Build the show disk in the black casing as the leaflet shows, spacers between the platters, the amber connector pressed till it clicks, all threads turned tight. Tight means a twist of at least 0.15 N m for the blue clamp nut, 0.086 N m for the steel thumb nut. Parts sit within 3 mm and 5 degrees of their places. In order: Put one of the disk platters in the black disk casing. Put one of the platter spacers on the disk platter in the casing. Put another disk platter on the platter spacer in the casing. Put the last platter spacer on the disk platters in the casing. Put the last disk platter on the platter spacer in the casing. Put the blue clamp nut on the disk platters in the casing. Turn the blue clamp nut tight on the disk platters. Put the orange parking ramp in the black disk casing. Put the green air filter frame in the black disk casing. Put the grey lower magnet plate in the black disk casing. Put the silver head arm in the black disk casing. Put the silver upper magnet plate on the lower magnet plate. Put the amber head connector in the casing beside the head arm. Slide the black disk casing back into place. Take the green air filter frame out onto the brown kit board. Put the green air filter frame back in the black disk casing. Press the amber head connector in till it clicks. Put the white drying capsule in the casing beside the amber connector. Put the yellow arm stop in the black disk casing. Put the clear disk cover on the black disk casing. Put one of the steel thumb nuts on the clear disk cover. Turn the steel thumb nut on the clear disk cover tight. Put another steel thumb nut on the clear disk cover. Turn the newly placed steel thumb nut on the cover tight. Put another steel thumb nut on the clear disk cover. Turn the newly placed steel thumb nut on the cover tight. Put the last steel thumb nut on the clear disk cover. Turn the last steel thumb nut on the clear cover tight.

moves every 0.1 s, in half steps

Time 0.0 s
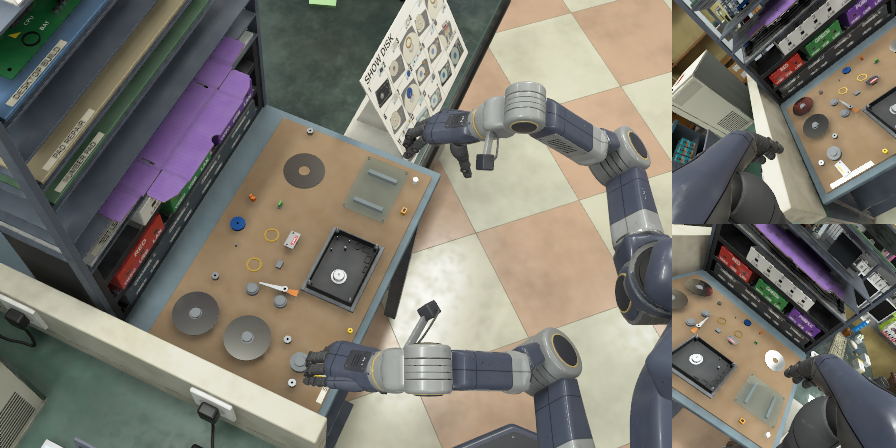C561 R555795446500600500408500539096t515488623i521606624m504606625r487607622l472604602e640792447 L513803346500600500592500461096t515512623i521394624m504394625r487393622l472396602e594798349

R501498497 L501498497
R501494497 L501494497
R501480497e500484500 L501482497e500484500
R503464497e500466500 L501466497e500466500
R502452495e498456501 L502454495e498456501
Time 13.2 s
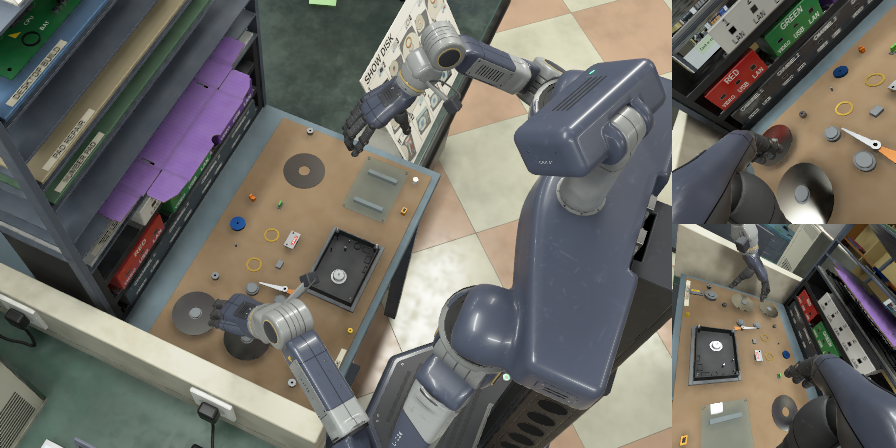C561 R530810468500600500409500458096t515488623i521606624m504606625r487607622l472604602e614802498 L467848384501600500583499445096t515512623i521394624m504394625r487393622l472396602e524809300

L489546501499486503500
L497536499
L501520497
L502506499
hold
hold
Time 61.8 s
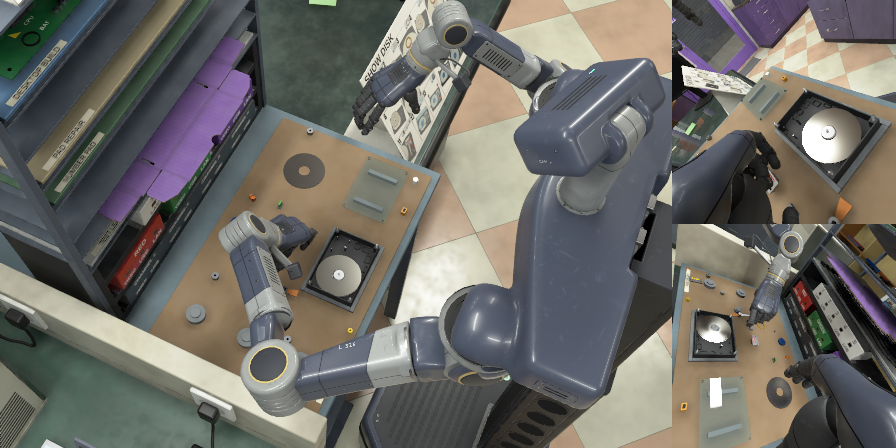C561 R536810481500600501409500458096t515488623i521606624m504606625r487607622l472604602e621802496 L485850422496600495431494428029t515484608i516424607m506457574r490460566l479461559e486777335

L442502509504518498500t501497498i501503499m500500498r500500498l500500499
L444504508503516497500i500503500m500500497r500500497l500500497
L446504507503516497500t501499500i500499501m500499501r500500501l500501500e501502555
Re502494504 L454508506504514498500m500500502e503500554
L462512504504512498500r500500502l500500502
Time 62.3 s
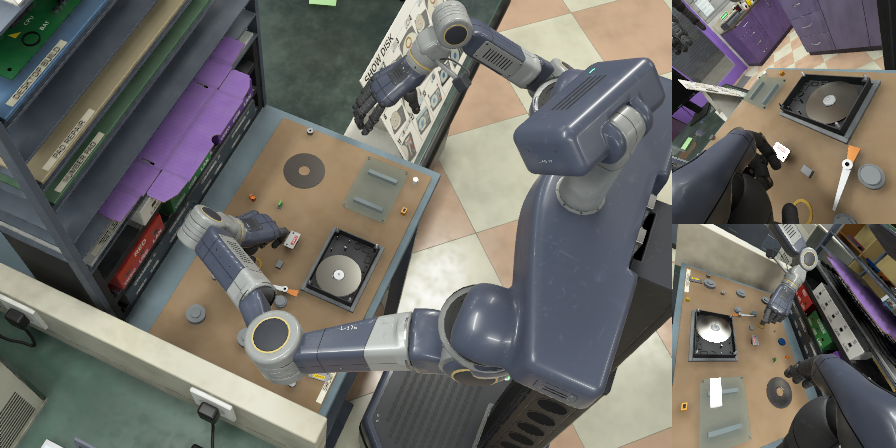C561 R536810481500600501409500458096t515488623i521606624m504606625r487607622l472604602e621802496 L471852425499600499421499439026t517481607i516425608m506457574r490460566l478461559e486779348

L470516503502508499500
L477516502502506499500
L485518500500504500500l501500500
L493520499500502500500
L499520498
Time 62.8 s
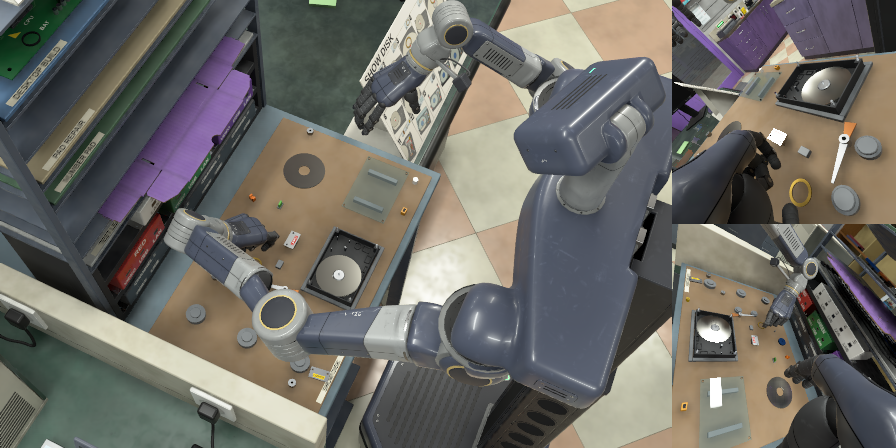C561 R536810481500600501409500458096t515488623i521606624m504606625r487607622l472604602e622801496 L466857426500600500418500443026t517481607i516424608m506457574r490460566l479461560e489782358

L501520497
L503514497
hold
hold
L501498497
hold
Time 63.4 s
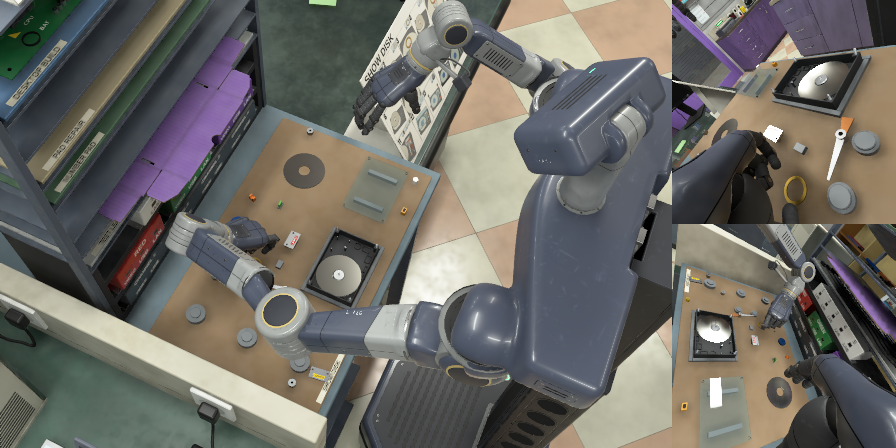C561 R536810481500600501409500458096t515488623i521606624m504606625r487607622l472604602e622801496 L466860426500600500418500443026t517481607i516424608m506457574r490460566l479461560e489784360

L502502499500502500500
L502514499
L503526497
L503526497
L503518497
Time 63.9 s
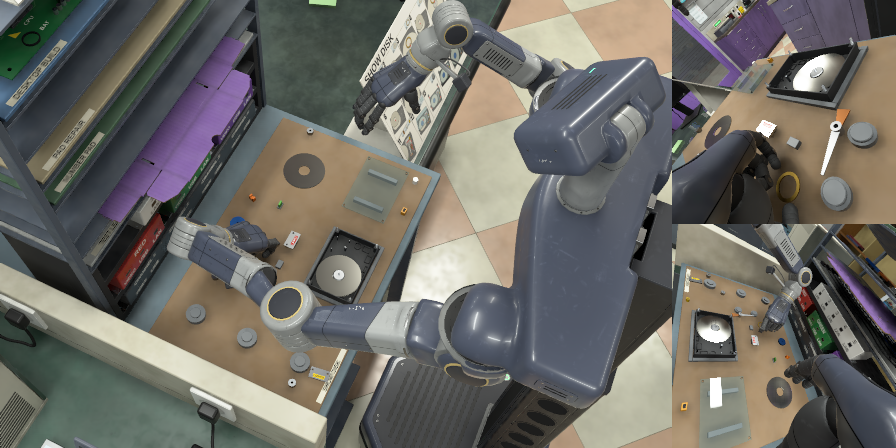C561 R536810481500600501409500458096t515488623i521606624m504606625r487607622l472604602e622801496 L466865426500600500418500443026t517481607i516424608m506457574r490460566l479461560e491786364

hold
hold
L501502497t500495499i500505500
Lt500495500
hold
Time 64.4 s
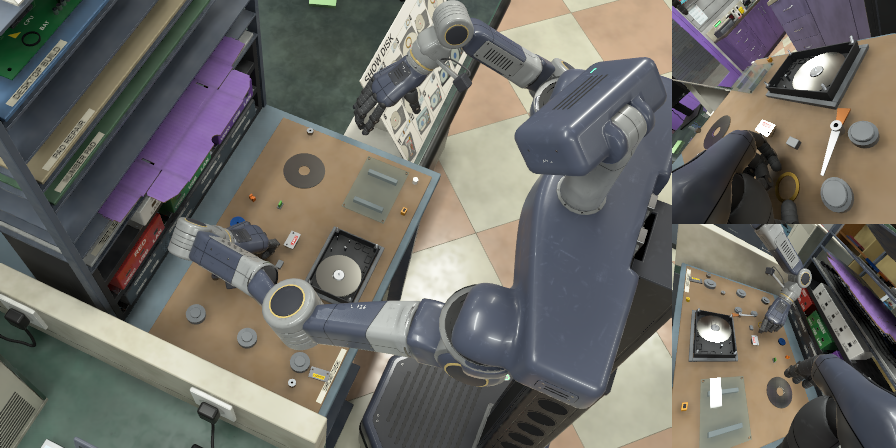C561 R536810481500600501409500458096t515488623i521606624m504606625r487607622l472604602e622801496 L466865426500600500417500444020t517478606i517428607m506457574r490460566l479461560e492786365

Li500505500
hold
Lt500498500i500504501
Lt500497500i500504501
Li500504501
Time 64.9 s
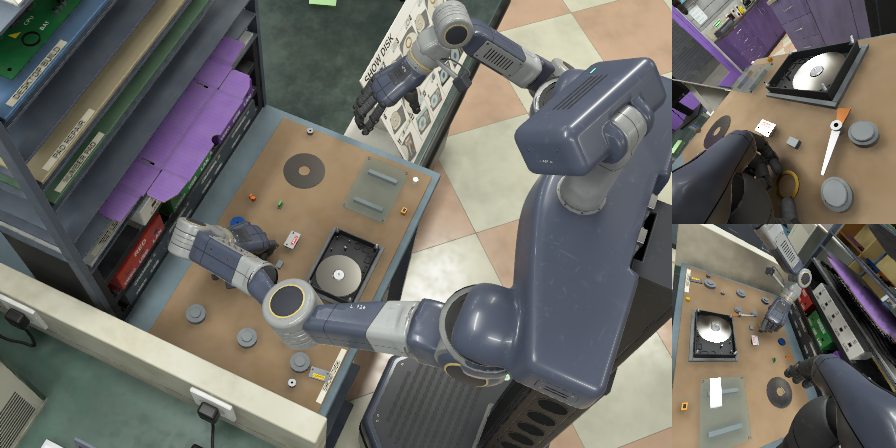C561 R536810481500600501409500458096t515488623i521606624m504606625r487607622l472604602e622801496 L466865426500600500417500444016t517475607i517432607m506457574r490460566l479461560e492786365

Lt501497500i501505500
Lt500500499i500501499
L499502494t500497498i500503498m500500498r500500498l500500498
Lm500500497r500500497
Lt500496499i500504499m500500497l501500497
Lt500497499i501505499m500500497r500500497
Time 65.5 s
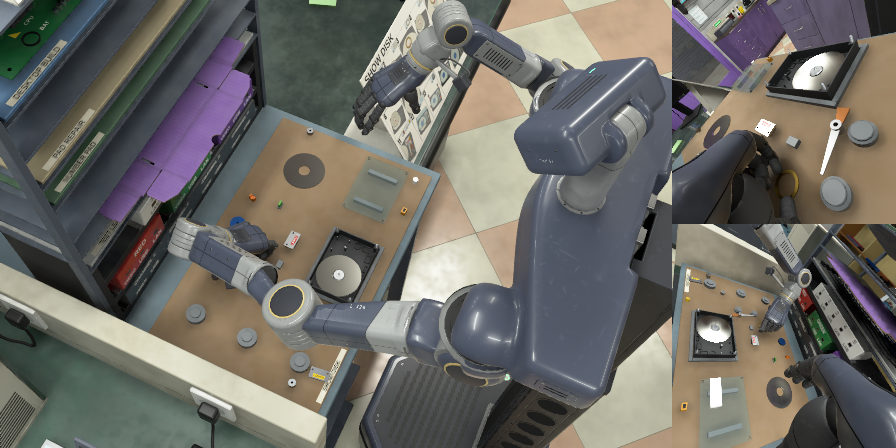C561 R536810481500600501409500458096t515488623i521606624m504606625r487607622l472604602e622801496 L466865426500600500417500444015t517474606i517432607m506457572r490460564l479461558e492786365

Lm500500497r500500497l501499498
Lm500500497l500500498
Lm500500497r500500497l500500498
L502498495
L502492495m500500497r500499498l500499498
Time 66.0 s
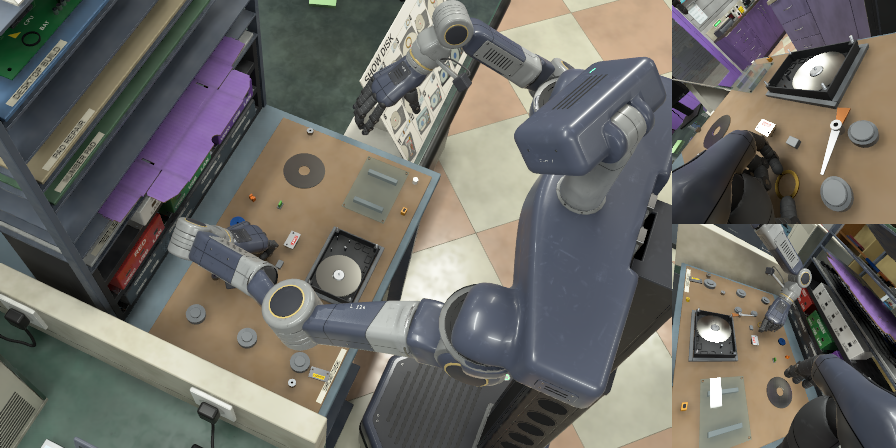C561 R536810481500600501409500458096t515488623i521606624m504606625r487607622l472604602e622801496 L466865426500600500417500444015t517474606i517432607m506457567r490460560l479461554e492786364

L502480495
L503464497
L514454496500502500500m500499499r500499499l500499499e483476468
L547458492500508500500e480476447
L579468485500512500500
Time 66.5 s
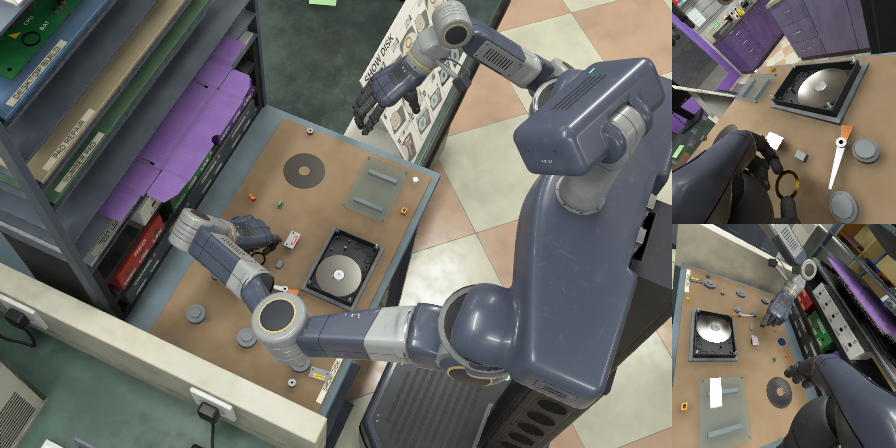C561 R536810481500600500409500458096t515488623i521606624m504606625r487607622l472604602e622802496 L470856425500600500416500446015t517474607i517432608m506456564r490459558l478459552e488782355

L601484480500516500500
L612494479502518499500e498504448
L617500481502520499500e500504462
L612500481499518498500e502504475
L597502482499516498500e501504484
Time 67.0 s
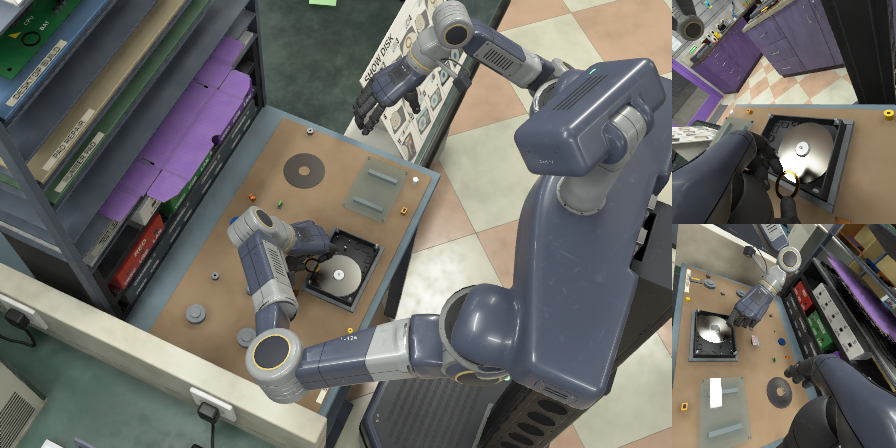C561 R536810481500600501409500458096t515488623i521606624m504606625r487607622l472604602e622801496 L497855421499600500409499459015t517474607i518432608m506456564r490459558l478459552e487782341

L577508486501512497500
L547518492502508499500
L522522494500504500500
L507514497
hold
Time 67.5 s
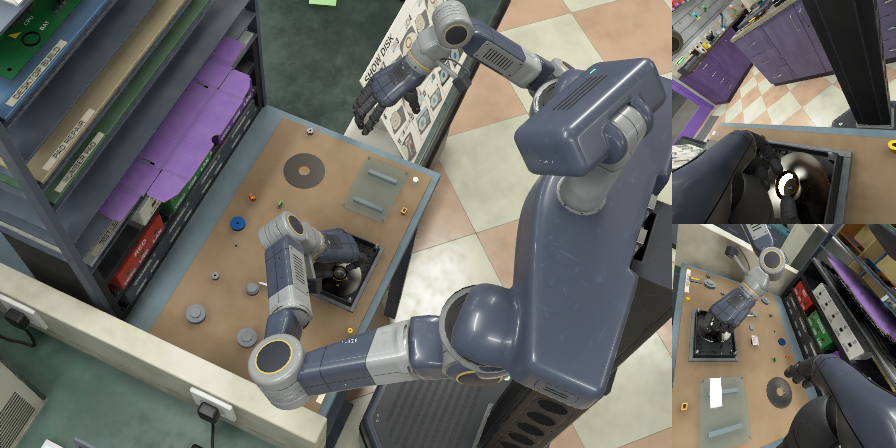C561 R536810481500600501409500458096t515488623i521606624m504606625r487607622l472604602e622802496 L511859419499600500406499466015t517474607i518432608m506456564r490459558l478459552e488785340

hold
hold
hold
L500506500497500497500
L498512501496500495500
hold
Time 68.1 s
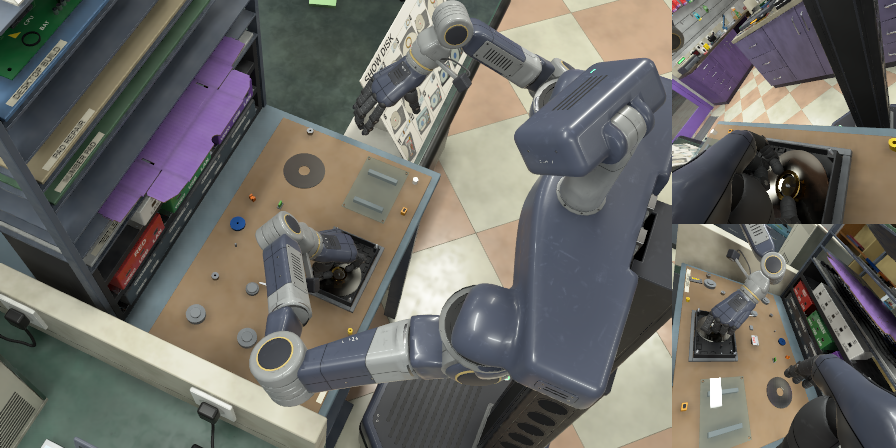C561 R536810481500600501409500458096t515488623i521606624m504606625r487607622l472604602e622802496 L511860419501600498406501466015t517474607i518432608m506456564r490459558l478459552e488786342

L502502499498500501500
L501502497
L501502497
L501502497
L501502497
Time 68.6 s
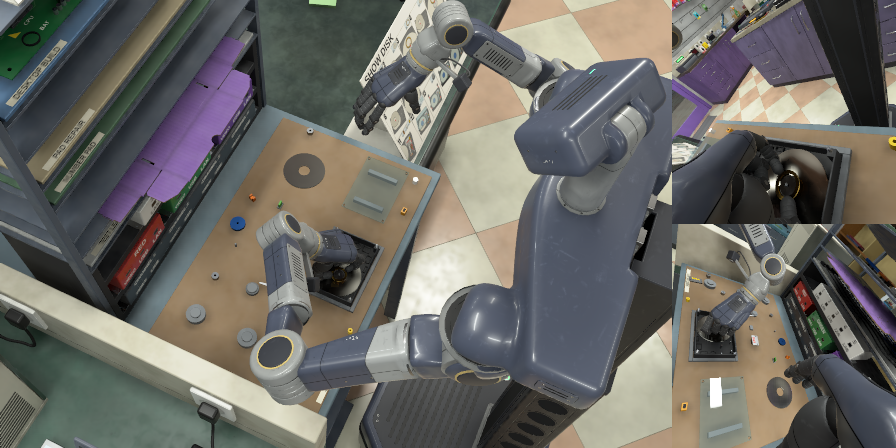C561 R536810481500600501409500458096t515488623i521606624m504606625r487607622l472604602e622802496 L511861419501600497406500466015t517474607i518432608m506456564r490459558l478459552e488786343

L501502497
hold
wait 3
Lt500498499i500504499
Lt500499500i500501500
Lt500501500i500499500
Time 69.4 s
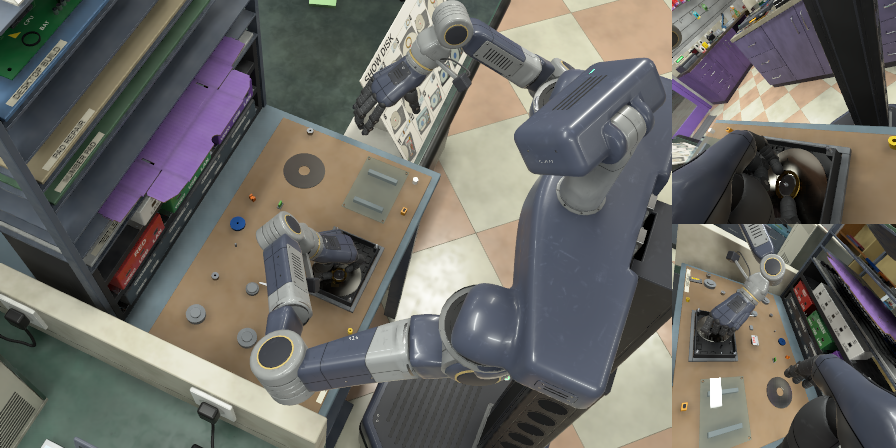C561 R536810481500600501409500458096t515488623i521606624m504606625r487607622l472604602e622802496 L511861419501600497406500466015t517474607i517432608m506456564r490459558l478459552e488786343

Lt500503500i500498500
Lt500504500i500496500
Lm500501504r500500502l500501502
Lm500500506r500500504l500500503
Lm500500506r500501503l500501504
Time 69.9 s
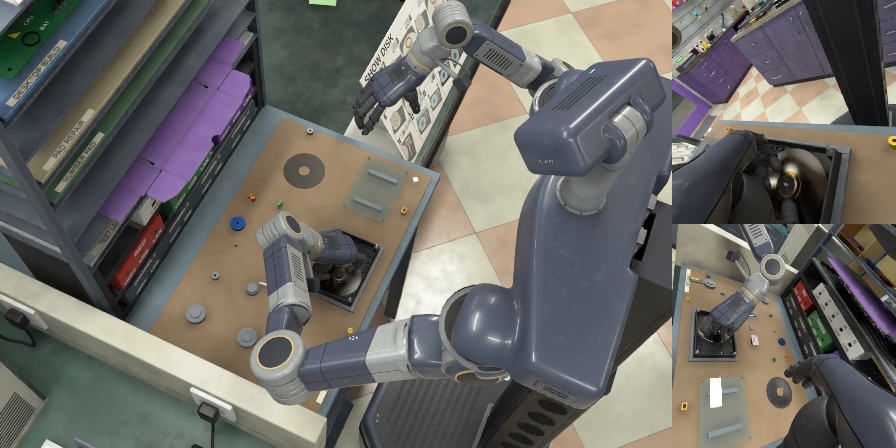C561 R536810481500600501409500458096t515488623i521606624m504606625r487607622l472604602e622802496 L511861419501600497406500466021t517478607i517429608m506456566r490459559l478459553e488786343

L501498497m500500506l500501502
L501492497r500500502l500500502
L501482497i499500500r500500502l500500502
L502470499m500500501e493482499
L502460499r500500502e491476500
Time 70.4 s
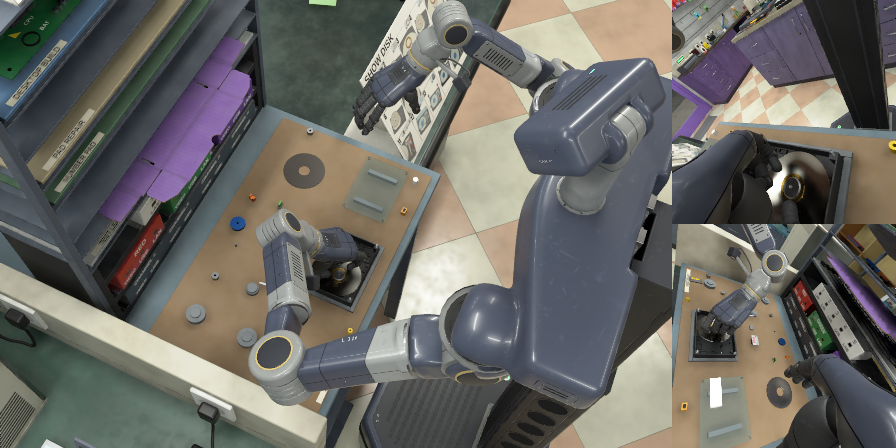C561 R536810481500600501409500458096t515488623i521606624m504606625r487607622l472604602e622802496 L511858419501600497406500466021t517479607i517428608m506456574r490459563l478460558e488784342

L501460497r500500502l501500501e492478497
L501464497e494482496
L501478497r500500502
Ll500501501
hold
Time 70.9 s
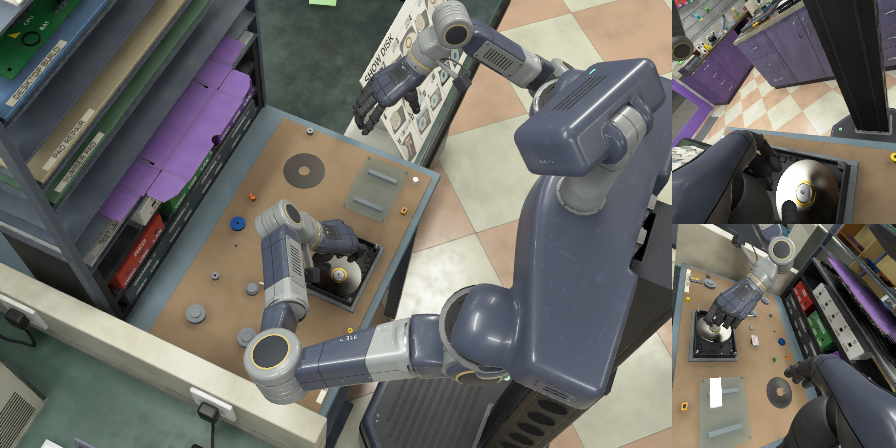C561 R536810481500600501409500458096t515488623i521606624m504606625r487607622l472604602e622802496 L511850419501600497406500466021t517479607i517428608m506456574r490459566l479461559e486780341

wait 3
L501500497
hold
L501500497
hold
hold
Rm500499500
Ri498500500m500485500r500492501l500499501
Ri496500500m500453485r500462496l502480507
Ri495500500m501445465r502437471l505448498
